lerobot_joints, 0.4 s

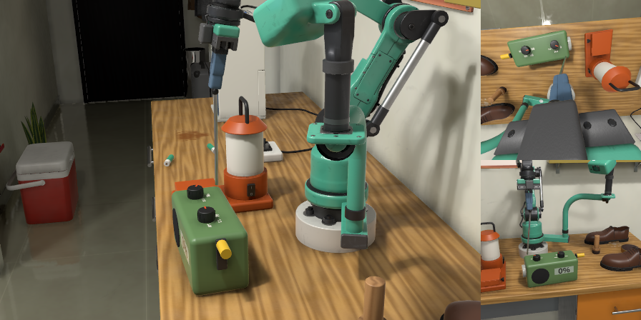R joints -16 -30 61 0 80 -9, 200 55 1157, 17 4 -98, 42 -91 3, 0. Camera -6 994 1366, 17 -93 -34, -99 -17 -3
{"j1.pos": -15.8, "j2.pos": -30.0, "j3.pos": 61.4, "j4.pos": -0.4, "j5.pos": 79.8, "j6.pos": -8.9, "grip.pos": 0}

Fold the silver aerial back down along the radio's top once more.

{"j1.pos": -34.5, "j2.pos": -34.2, "j3.pos": 66.7, "j4.pos": -2.2, "j5.pos": 78.8, "j6.pos": 10.1, "grip.pos": 0}
